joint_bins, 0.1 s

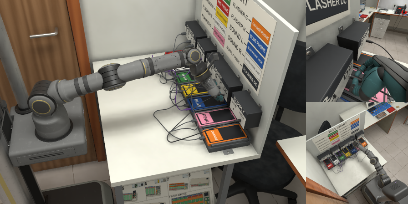R joints 13 70 50 34 100 -67 -53, 738 -51 921, 58 20 -79, -2 -97 -26, 0, tips 13 30 90, 15 46 92, 6 37 53. Torso joints 486. Base. Camera 256 -980 1760, 16 74 -65, 98 -22 -1

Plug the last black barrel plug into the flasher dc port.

128 129 128 127 128 129 128 0 128 128 128 128 128 128 128 128 128 128 128 128 128
